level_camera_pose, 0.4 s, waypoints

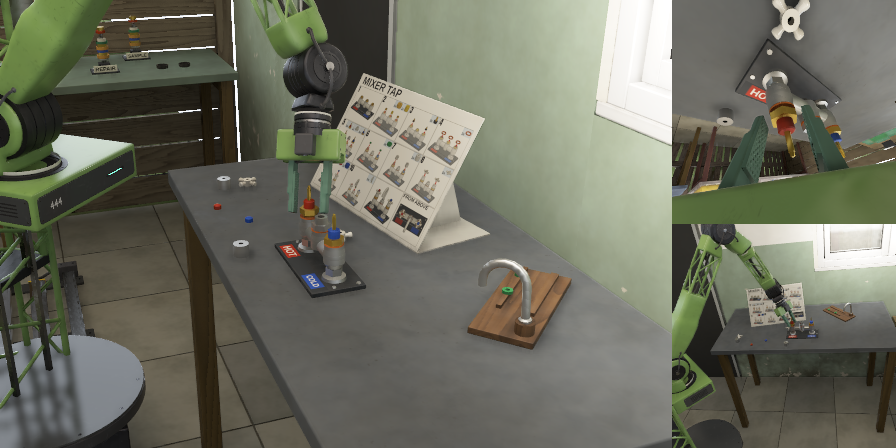R -46 539 1283, -4 89 -46, 96 -8 -26, 44. Base. Camera 616, 0 40 92, 100 0 0
R489635571496589454596492474044 B500500500

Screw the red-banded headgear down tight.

R489635572500600499591500458044
